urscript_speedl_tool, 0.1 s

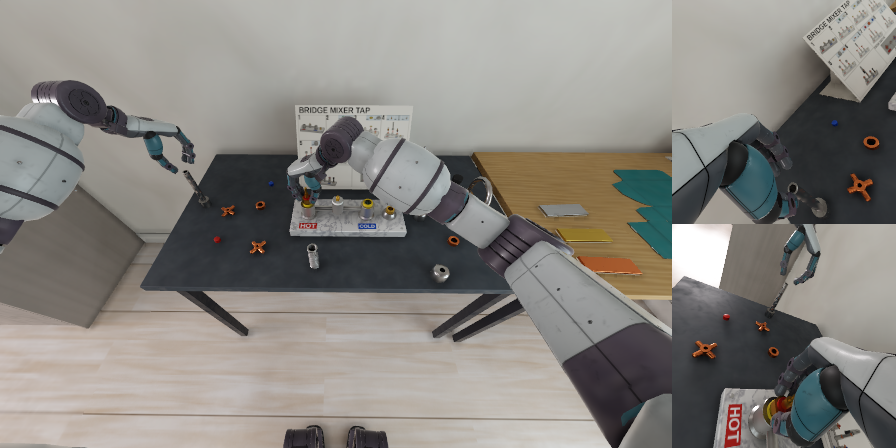R -95 510 518, 0 100 0, -86 0 50, 22, tips 22 36 153, 33 78 154, 8 78 154. L -491 432 589, 0 100 0, -38 0 -93, 34, tips 21 -31 153, 34 -85 155, 9 -85 154. Base. Head 1 52. Camera 1407, 0 78 62, 100 0 0

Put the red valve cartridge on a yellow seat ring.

speedl(in_tool([0.000, -0.003, 0.006, 0.06, -0.04, 1.66]), a=5) # right
rq_move(239) # right
set_thumb([0.000, 0.000, 0.000]) # right
set_index([0.000, 0.000, 0.000]) # right
set_middle([0.000, 0.000, 0.000]) # right
speedl(in_tool([0.000, 0.000, 0.000, 0.00, 0.00, 0.00]), a=5) # left
rq_move(182) # left
set_thumb([0.000, 0.000, 0.000]) # left
set_index([0.000, 0.000, 0.000]) # left
set_middle([0.000, 0.000, 0.000]) # left
set_base([0.000, 0.000, 0.00])
set_head([0.00, 0.00])
